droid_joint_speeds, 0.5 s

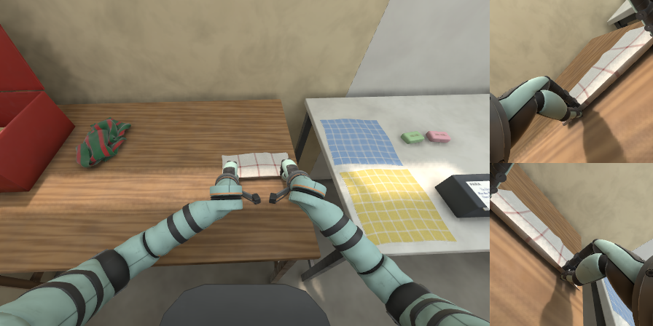R joints 19 21 -30 108 9 -72 63, 513 -131 818, 34 2 -94, 94 4 34, 0, tips 12 29 105, 18 40 105, 3 39 106. L joints 31 16 -48 101 6 -91 91, 504 40 819, 34 2 -94, -94 -5 -34, 0, tips 12 -29 106, 18 -39 104, 4 -39 106. Torso joints 256. Base. Head 0 46. Camera 130 0 1375, 61 0 -79, 0 -100 0

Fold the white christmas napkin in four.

[0.02, 0.00, 0.02, 0.02, 0.14, -0.10, -0.03, 1.00, -0.004, -0.033, 0.016, 0.004, 0.031, 0.014, -0.003, 0.026, 0.008, -0.01, -0.03, 0.05, 0.01, 0.11, -0.07, -0.05, 1.00, -0.004, 0.036, 0.018, 0.005, -0.034, 0.015, -0.001, -0.027, 0.008, 0.000, 0.000, 0.000, 0.000, 0.00, 0.00]
